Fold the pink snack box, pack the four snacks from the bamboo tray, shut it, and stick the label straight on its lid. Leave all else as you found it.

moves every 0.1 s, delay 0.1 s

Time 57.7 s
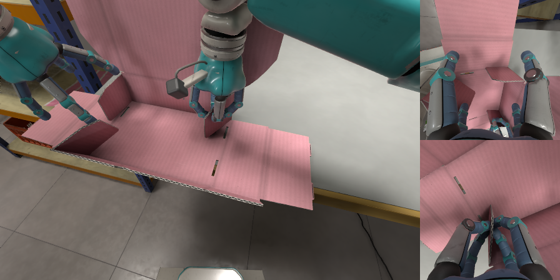C550 R503564319495600501495499600000t500496619i510500619m500509619r492500618e566519279 L440553324517593532446482582126t500572623i572500623m500427623r427500623e381457286 E501551

L478469507503500499500
L488483504m500501500
hold
hold
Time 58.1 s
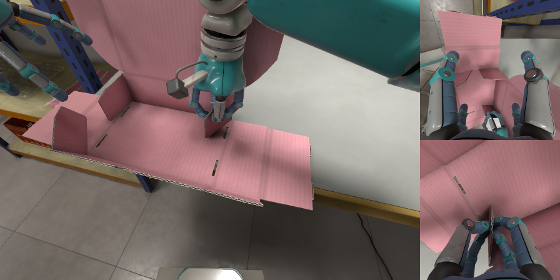C550 R503565319495600501495499600000t500496619i510500619m500509619r492500618e566518279 L433543326519592535446480582126t500572623i572500623m500427623r427500623e375449279 E501551

hold
hold
L499501502
L499502503
hold
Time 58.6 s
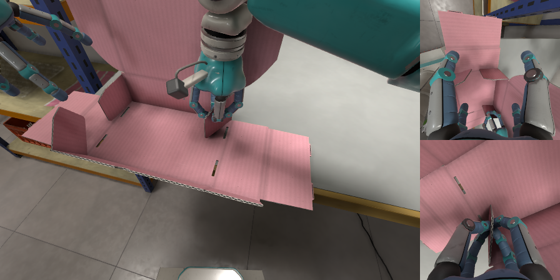C550 R503565319495600501495499600000t500496619i510500619m500509619r492500618e566519279 L433543326519592535446480582126t500572623i572500623m500428623r427500623e375449279 E501551

hold
R502513501495500500500 L496501500500499499500
R502512501490500501500 L478507489501494492500
R501512501485500503500 L459516476502489485500
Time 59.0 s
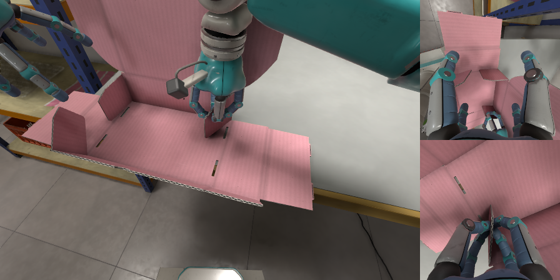C550 R503565319494600500494500600000t500496619i510500619m500509619r492500618e566518279 L432544326519592535445480581126t500572623i572500623m500428623r427500623e374449278 E501551

R500513500487501502500 L455528470502487483500
L463537472502488484500
L473539478501490487500
L479537481500492490500
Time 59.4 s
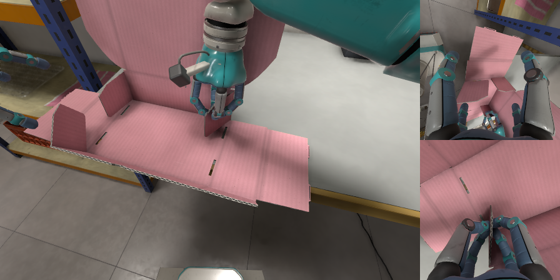C550 R503564319492599490494509599000t500496619i510500619m500509619r492500618e564517281 L416555315532585542429492570126t500573623i572500623m500428623r427500623e360458259 E501551

L483536483501494492500
L483535483501494492500
L482536483501493492500
L482537483501493491500
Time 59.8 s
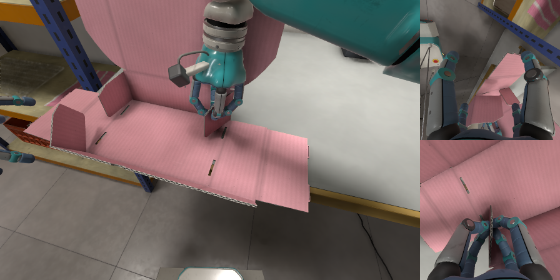C550 R503564319492599490494509599000t500496619i510500619m500509619r492500618e564517281 L408570307539579547422501562126t500573623i572500623m500428623r427500623e355473247 E501551

L481542482501493491500
L480546483501492491500
L489540503500494493500
L502527528500497497500
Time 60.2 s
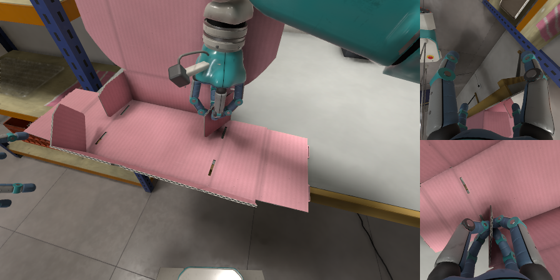C550 R503564319492599490494509599000t500496619i510500619m500509619r492500618e564517281 L401588299544573552417511554126t500573623i572500623m500428623r427500623e356492232 E501551

L507500533499500499500
L502474516498502499500
L500458504500504502500
L506453502502506504500
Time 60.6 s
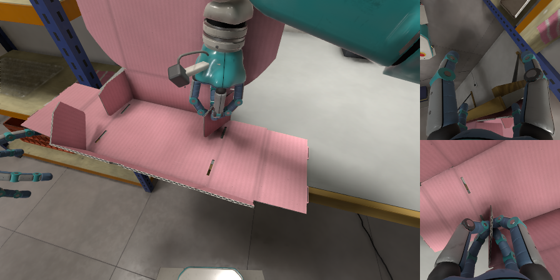C551 R503564319492599490494509599000t500496619i510500620m500509619r492500618e565517280 L401589308546572552417515553126t500573623i572500623m500428623r428500623e358494240 E501551

L516455500503506507500
R502513499 L524458497505504510500r498500499
R502513499495500500500 L531466493506501512500r497500499
L535474490506498513500
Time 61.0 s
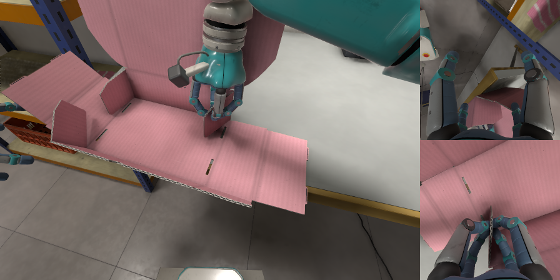C550 R503564319492599490494509599000t500495619i510500620m500509619r492500618e564517280 L407570308542574553420503559126t500573623i572500623m500428623r429500624e354477241 E501551

L538483488504493514500r497500499
L538489487501489514500
L532490491499490512500r498500500
L526490499498495509500
